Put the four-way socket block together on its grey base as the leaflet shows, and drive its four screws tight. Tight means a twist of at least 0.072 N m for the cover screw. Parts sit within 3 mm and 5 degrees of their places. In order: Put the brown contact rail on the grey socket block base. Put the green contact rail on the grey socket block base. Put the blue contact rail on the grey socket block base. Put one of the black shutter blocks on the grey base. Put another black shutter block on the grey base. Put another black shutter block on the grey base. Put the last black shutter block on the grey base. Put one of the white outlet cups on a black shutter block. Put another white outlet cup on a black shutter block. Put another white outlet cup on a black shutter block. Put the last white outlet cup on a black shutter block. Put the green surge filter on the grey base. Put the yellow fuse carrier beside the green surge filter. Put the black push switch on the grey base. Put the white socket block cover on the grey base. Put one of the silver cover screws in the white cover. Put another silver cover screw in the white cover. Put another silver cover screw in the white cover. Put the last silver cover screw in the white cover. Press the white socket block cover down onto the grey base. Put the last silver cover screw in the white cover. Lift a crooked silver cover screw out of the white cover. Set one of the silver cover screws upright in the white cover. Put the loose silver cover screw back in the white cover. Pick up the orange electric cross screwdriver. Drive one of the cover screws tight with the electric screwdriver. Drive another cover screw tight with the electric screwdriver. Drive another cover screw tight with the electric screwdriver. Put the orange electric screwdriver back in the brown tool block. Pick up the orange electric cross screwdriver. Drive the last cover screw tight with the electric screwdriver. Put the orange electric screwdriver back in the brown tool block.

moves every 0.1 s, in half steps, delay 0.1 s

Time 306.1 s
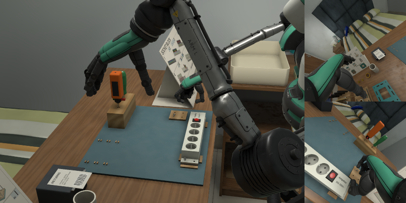C527 R533670575501600500400501510022t517522607i516576608m506544574r490540566l479539560e634595595 L480580420500600500598500479096t515512623i521394624m504394625r487393622l472396602e542590367

R454532533498480501500t499497499i500499499m500500499r500500499
R456532531500480503500t499493500i500499500m500500499r499500500
R460532530501482502500t500499500i500497500m500500501
R466534525501484502500m500500501
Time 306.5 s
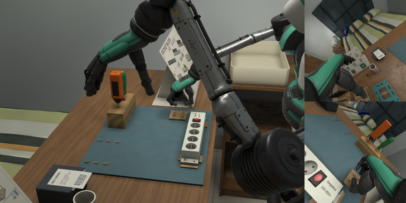C527 R524676582500600500400500495017t516524606i517569607m506544574r490540566l479539560e626600595 L480580421500600500598500479096t515512623i521394624m504394625r487393622l472396602e542590367

R471532521500486500500t501504500e465514498
R480530514500490500500t500503500
R485526510501494502500t500502499i500497499m500500499r500500499l500500499
R495528504t500501500i500499500m500500499r501500500l500499500
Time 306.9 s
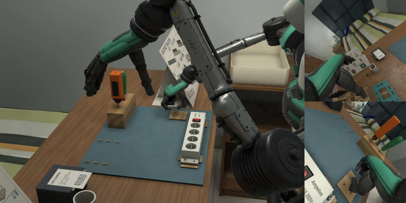C527 R518683587500600500401500486012t517527606i517565608m506543575r490540566l479539560e619604595 L480580421500600500598500479096t515512623i521394624m504394625r487393622l472396602e542590367

R500522503i500499500
R501512502t500502499i500498499m500500498r500500498l501500499
Rt501501500i500501500m500500501r499500500l500501500
Rr500500501
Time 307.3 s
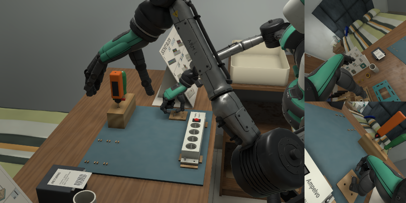C527 R517687587500600500401500485010t517529606i518563607m506543573r490540565l479539559e617606595 L480580420500600500598500479096t515512623i521394624m504394625r487393622l472396602e542590367

Rt500500501l500500501
hold
R500498500499502498500
R501496502496506498500
R501494502492512499500
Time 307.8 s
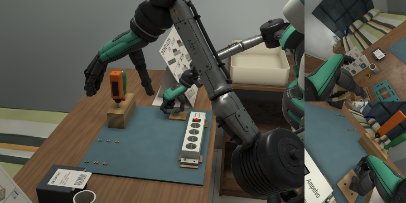C527 R517687587500600500401500486009t517529607i518565608m506543574r490540566l479539560e617606595 L480580421500600500598500479096t515512623i521394624m504394625r487393622l472396602e542590367

R503494503490516500500
R501496504490518500500
R502498506490518500500
R502498506489520499500
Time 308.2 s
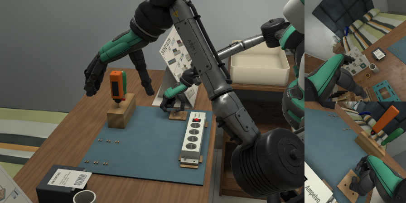C527 R517687588500600493400500496009t517529607i518565608m506543574r490540566l479539560e618605595 L480580420500600500598500479096t515512623i521394624m504394625r487393622l472396602e542590367

R503498503489520499500
R501498504490520500500
R503500503490518500500
R503500503488518502500
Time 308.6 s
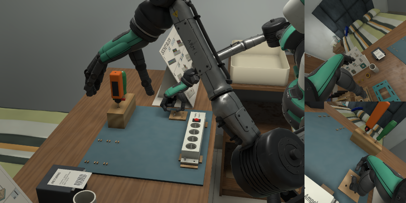C527 R518686588498599486401500510009t517529607i518565608m506543574r490540566l479539560e619605595 L480580420500600500598500479096t515512623i521394624m504394625r487393622l472396602e542590367

R503500503488518502500
R504498505488520502500
R504498505490520503500
R504500505490520503500
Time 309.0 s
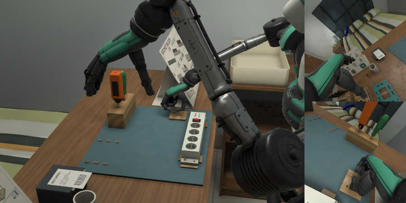C527 R518686589495597478403500523009t517529607i518565608m506543574r490540566l479539560e621605595 L480580421500600500598500479096t515512623i521394624m504394625r487393622l472396602e542590367

R503500503490518503500
R503500503490518503500
R504500505490518503500
R504500505490520503500
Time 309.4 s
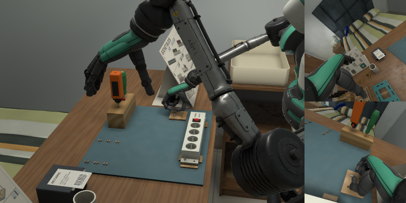C527 R518686589489595472407500536009t517529607i518565608m506543574r490540566l479539560e622604595 L480580420500600500598500479096t515512623i521394624m504394625r487393622l472396602e542590367

R503500503490520503500
R503500503491520505500
R504500505489518506500
R504502505491518505500
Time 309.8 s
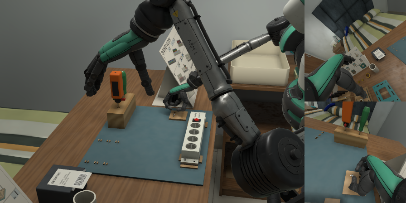C527 R519686590482593468413500548009t517529607i518565608m506543574r490540566l479539560e624604595 L480580420500600500598500479096t515512623i521394624m504394625r487393622l472396602e542590367

R504502502491516505500
R503502500495512504500
hold
R500500500
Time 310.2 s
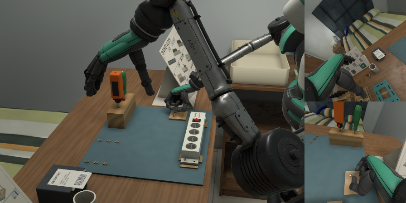C527 R519687590476591465418500557009t517529607i518565608m506543574r490540566l479539560e625603595 L480580421500600500598500479096t515512623i521394624m504394625r487393622l472396602e542590367

hold
hold
R499506498
R498514494
R496518493
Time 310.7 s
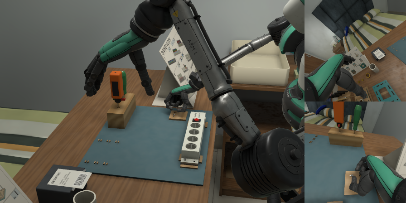C527 R519687590476591466418500557009t517529607i518565608m506543574r490540566l479539560e625603595 L480580420500600500598500479096t515512623i521394624m504394625r487393622l472396602e542590367

R496516493
R496510495
hold
hold
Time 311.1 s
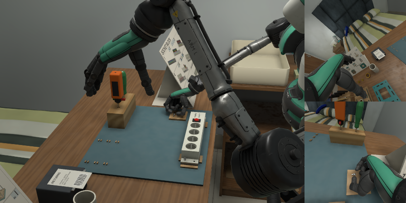C527 R518690589476591465418500557009t517529607i518565608m506543574r490540566l479539560e624605595 L480580421500600500598500479096t515512623i521394624m504394625r487393622l472396602e542590367

Rt500503500i500497500
Rt500505500i500495500
hold
Ri501495500
Ri501495500
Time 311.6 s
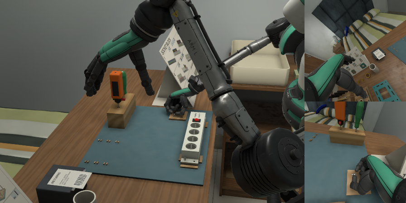C527 R518690589476591466418500557003t517534607i518561608m506543574r490540566l479539560e623605595 L480580420500600500598500479096t515512623i521394624m504394625r487393622l472396602e542590367

Rt500501500i501495500
Rt500502500i500495500
Rt500503500i500495500
Rt500499499i500499499
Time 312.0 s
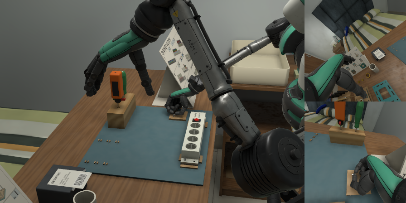C527 R518690589476591466418500557000t517535607i519555608m506543574r490540566l479539560e623605595 L480580420500600500598500479096t515512623i521394624m504394625r487393622l472396602e542590367

Rt500501498i500498498m500500498r500500498l500500498
Rm500500497r500500497
Rt500503499i500498499m500500497l501500497
Rm500500497r500500497
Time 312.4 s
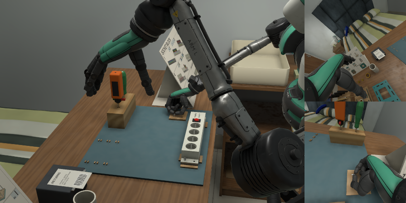C527 R518690589476591466418500557000t517535606i519554607m506543573r490540565l478539558e623605595 L480580421500600500598500479096t515512623i521394624m504394625r487393622l472396602e542590367

Rm500500497l500501498
Rr500501498
Rt501502499l500501499
R500500500505500496500
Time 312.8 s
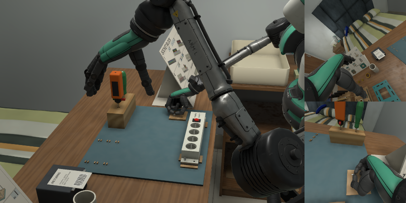C527 R518690589476591466418500557000t517535606i519554608m507544569r491540562l479540556e623605595 L480580420500600500598500479096t515512623i521394624m504394625r487393622l472396602e542590367

R500498497514500491500
R499496496523500487500
R496496495527500483500
R495496494530500480500
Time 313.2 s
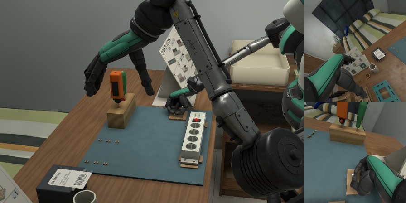C527 R519690589481594473418500557000t518535606i519554607m507543569r491541561l479540555e623606595 L480580421500600500598500479096t515512623i521394624m504394625r487393622l472396602e542590367

R496498495530500480500
R496498495530500480500
R496498495529500481500
R496498493529500481500
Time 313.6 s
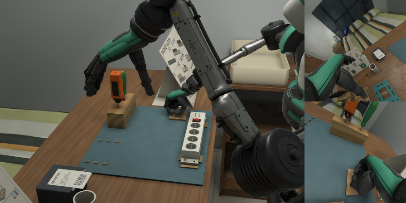C527 R518690589494600493418499557000t518535606i519554607m507543569r491541561l479540555e618608594 L480580420500600500598500479096t515512623i521394624m504394625r487393622l472396602e542590367

R498500494530500480500
R496500495529500481500
R496500495527500483500e460512489
R497502497521500485500
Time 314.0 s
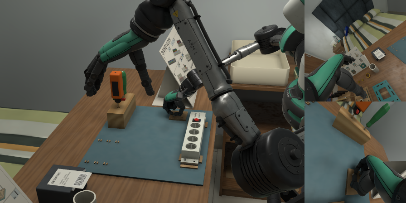C527 R518690588508599513417499556000t518535606i519554607m507543569r491541561l479540555e611612593 L480580420500600500598500479096t515512623i521394624m504394625r487393622l472396602e542590367

R499502498517500489500
hold
hold
R500500500502500499500
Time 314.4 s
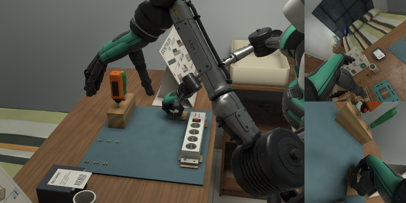C527 R518690588516596524417500556000t518535606i519554607m507543569r491541561l479540555e606613591 L480580420500600500598500478096t515512623i521394624m504394625r487393622l472396602e542590367

hold
hold
hold
Rt500501500i500499500
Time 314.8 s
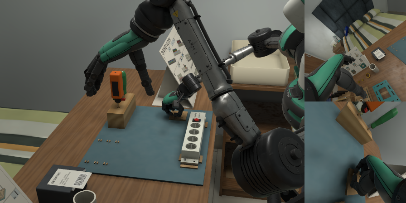C527 R518690588516596525417500556000t518535606i519554607m507543569r491541561l479540555e605613591 L480580420500600500598500479096t515512623i521394624m504394625r487393622l472396602e542590367

Rt500499500i500501500
Rt500498500i500502500
Rt500497500i500503500
Rt500493501i499509500m500500502r500500502l500500502
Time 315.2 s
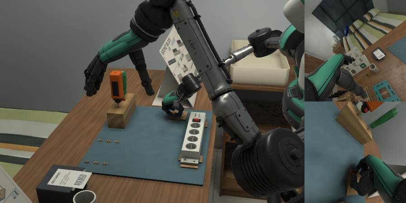C527 R518690588516596525417500556000t518534606i519555607m507543569r491541561l479540555e605613591 L480580420500600500598500479096t515512623i521394624m504394625r487393622l472396602e542590367

Rt500495500i499509500l500499503
Rt500498500m500500502
R502496499m500500504r499500502l500499502
R502490499498498501500
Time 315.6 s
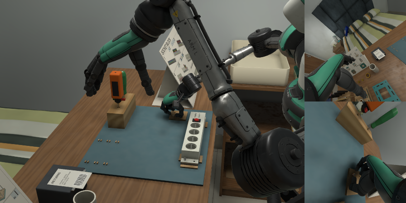C527 R518691588516596525417500556010t518529606i518564608m507543571r491541563l479540558e605613591 L480580420500600500598500479096t515512623i521394624m504394625r487393622l472396602e542590367

R500482500498496501500r500500502
R500484500497488503500
R500492497493480504500r500499501
R502498499491476505500
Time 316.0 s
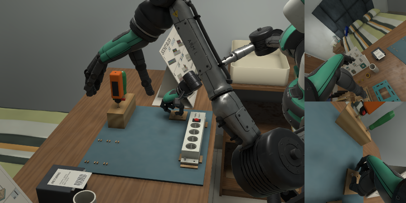C527 R518688588514596524415499553010t518529607i518565608m507543574r490541565l478539559e607612592 L480580420500600500598500479096t515512623i521394624m504394625r487393622l472396602e542590367

R500498500491476505500
R500498500491476505500l501500501
R500498500490476503500
R500498500490476503500
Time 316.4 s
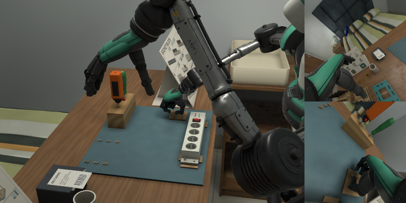C527 R518688588508598520408499538010t518529607i518565608m507543574r490540566l479539559e612609593 L480580421500600500598500479096t515512623i521394624m504394625r487393622l472396602e542590367

R501498502491476502500
R500500500491474502500
R500500500490474500500
R500500500490476500500
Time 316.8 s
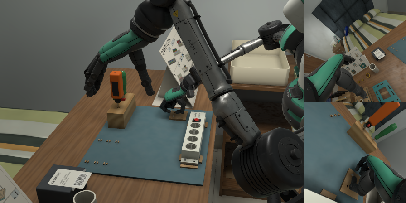C527 R518688588503599515402500522010t518529607i518565608m507543574r490540566l479539560e616607594 L480580420500600500598500479096t515512623i521394624m504394625r487393622l472396602e542590367

R501498502490476500500
R500498500490476500500
R498498501490476500500
R499500498490476500500
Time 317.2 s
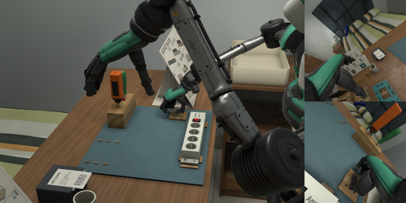C527 R517687588501600509400500505010t518529607i518565608m507543574r490540566l479539560e618606595 L480580420500600500598500479096t515512623i521394624m504394625r487393622l472396602e542590367

R500502500490476500500
R500502500490478498500
R499500498492482499500
R499498498494488499500
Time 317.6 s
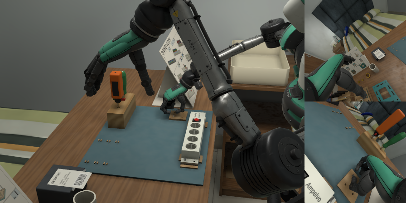C527 R517688587500600502401500489010t518529607i518565608m507543574r490540566l479539560e617606595 L480580421500600500598500479096t515512623i521394624m504394625r487393622l472396602e542590367

R500500500
hold
hold
hold
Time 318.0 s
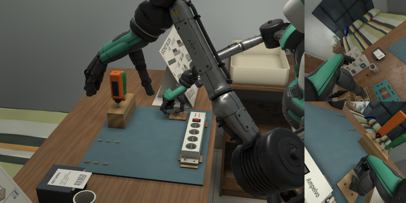C527 R517688587500600500401500484010t518529607i518565608m507543574r490540566l479539560e617606595 L480580420500600500598500479096t515512623i521394624m504394625r487393622l472396602e542590367

R501506502
R500512503501502502500
R500516503
R501514502
R501510502
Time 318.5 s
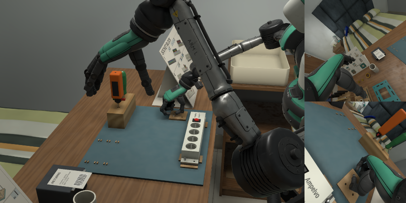C527 R517690588500600500401500485010t518529607i518565608m507543574r490540566l479539560e616607594 L480580420500600500598500479096t515512623i521394624m504394625r487393622l472396602e542590367

hold
hold
Rt500503500i500497500
Rt500505500i500495500
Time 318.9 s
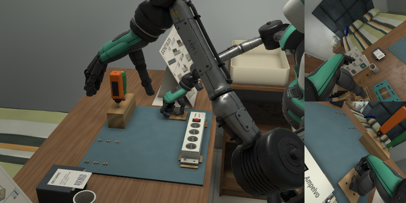C527 R517691588500600500401500485009t518529607i518565608m507543574r490540566l479539560e616607594 L480580421500600500598500479096t515512623i521394624m504394625r487393622l472396602e542590367

hold
Ri501495500
Rt500502500i501495500
Ri501495500
